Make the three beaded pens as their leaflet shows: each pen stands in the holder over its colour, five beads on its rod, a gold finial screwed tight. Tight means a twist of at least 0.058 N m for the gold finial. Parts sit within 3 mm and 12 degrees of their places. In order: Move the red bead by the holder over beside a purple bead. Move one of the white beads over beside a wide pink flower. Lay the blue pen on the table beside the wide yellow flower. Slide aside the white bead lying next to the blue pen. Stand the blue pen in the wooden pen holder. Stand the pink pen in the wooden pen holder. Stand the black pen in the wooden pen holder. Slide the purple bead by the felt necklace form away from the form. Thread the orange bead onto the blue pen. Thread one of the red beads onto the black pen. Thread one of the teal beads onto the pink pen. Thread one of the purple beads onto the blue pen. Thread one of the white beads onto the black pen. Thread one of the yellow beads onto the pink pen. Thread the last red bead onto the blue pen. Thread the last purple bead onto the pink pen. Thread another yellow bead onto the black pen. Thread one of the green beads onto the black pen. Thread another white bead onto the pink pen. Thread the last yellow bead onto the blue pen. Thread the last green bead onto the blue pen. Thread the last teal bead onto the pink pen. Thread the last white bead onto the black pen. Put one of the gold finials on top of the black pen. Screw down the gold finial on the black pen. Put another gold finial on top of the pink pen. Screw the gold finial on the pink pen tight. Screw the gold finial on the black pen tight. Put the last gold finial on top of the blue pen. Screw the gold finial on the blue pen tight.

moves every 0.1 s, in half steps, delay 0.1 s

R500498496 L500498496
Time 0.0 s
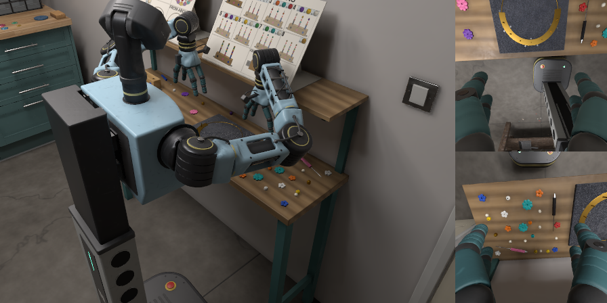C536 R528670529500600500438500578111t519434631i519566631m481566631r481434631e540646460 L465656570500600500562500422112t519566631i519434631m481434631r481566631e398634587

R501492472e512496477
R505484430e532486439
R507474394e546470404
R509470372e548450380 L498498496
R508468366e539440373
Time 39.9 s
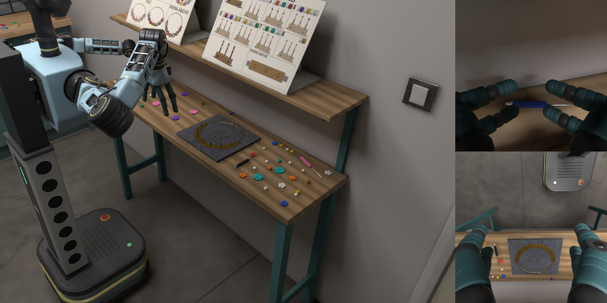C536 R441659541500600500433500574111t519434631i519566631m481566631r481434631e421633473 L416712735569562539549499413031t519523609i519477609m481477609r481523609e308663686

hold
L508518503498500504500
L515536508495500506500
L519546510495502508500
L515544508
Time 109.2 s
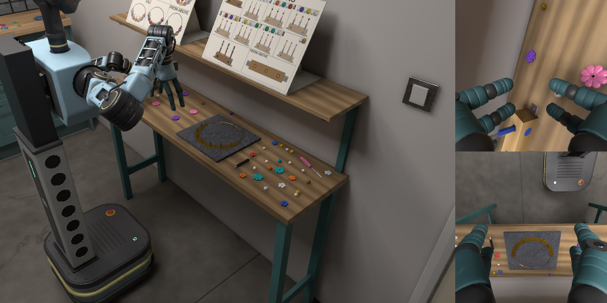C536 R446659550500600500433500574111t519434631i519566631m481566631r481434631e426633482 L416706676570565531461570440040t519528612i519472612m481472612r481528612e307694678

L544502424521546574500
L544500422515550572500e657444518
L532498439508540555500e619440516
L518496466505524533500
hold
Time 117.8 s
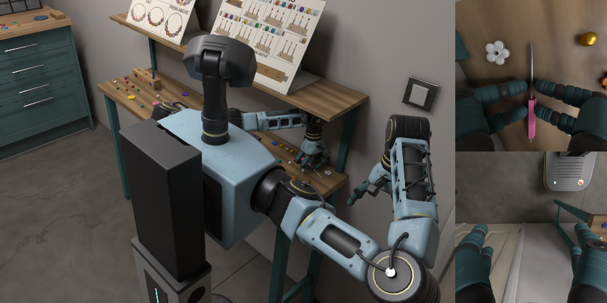C536 R587659412499600500432500574111t519434631i519566631m481566631r481434631e567633344 L579728538505599489410500457005t519510609i519489609m481489609r481511609e500675533

Lt500495500i500505500m500500501r500499500
Lt500496500i500505500m500499499r500501499
Lt500500499i500501499m500503498r500497498
Lt500499498i500502497m500506497r500494497
L498498500i500502497
L498490500i500503497
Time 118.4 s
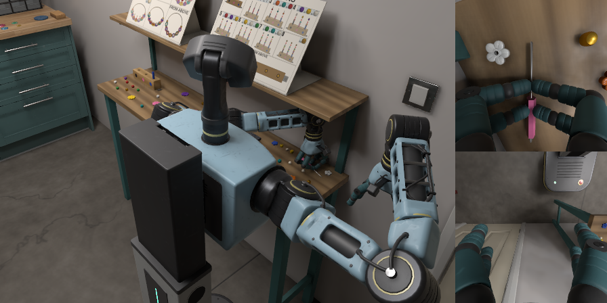C536 R587659412499600500432500574111t519434631i519566631m481566631r481434631e567633344 L579728538505599489410500457000t519506608i519493608m481491609r481509609e500675533

L498482500t500498499i500503498m500506497r500494497
L498472500i500504498m500506496r500494496
L496468500t500497498i500504497m500507495r500493495
L496474500i500505497m500508495r500492495
Lt500497498i500505496m500508494r500492494
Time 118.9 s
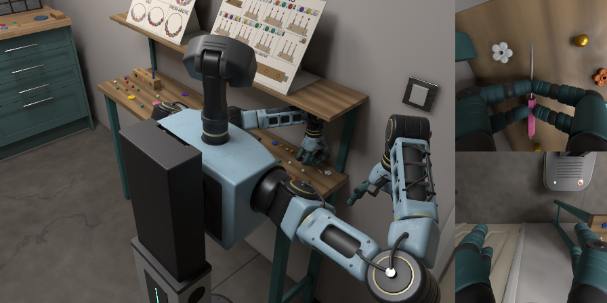C536 R587660412499600500432500574111t519434631i519566631m481566631r481434631e567633344 L579723538506599489410501457000t519506608i519494608m481491610r481509610e500674533

Lt500497498i500506496m500509494r500491494
Lt500496497i500506495m500509493r500491493
Li500507495m500510493r500490493
Lm500510492r500490492
Lt500496497i500507495
hold
L496498502
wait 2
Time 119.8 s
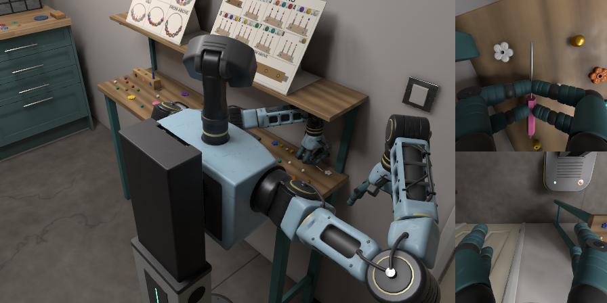C536 R587659412499600500432500574111t519434631i519566631m481566631r481434631e567633344 L579722538505599489410500457000t519506607i519495607m481491609r481509610e500673534

hold
hold
L492494503505490490500e479520508
L485490509512480483500
L479488512517472476500
L476486516517470472500
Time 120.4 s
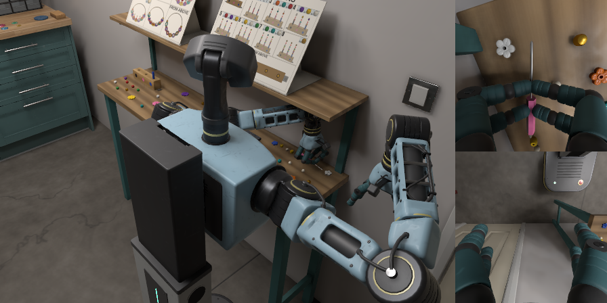C536 R587660412499600500432499574111t519434631i519566631m481566631r481434631e567632344 L577721539514599495414509450000t519506607i519495607m481491609r481509609e494677536

L476486514515470471500
L478484514511472469500
L478484514509472469500
L478484514507472467500
L478484516508472465500
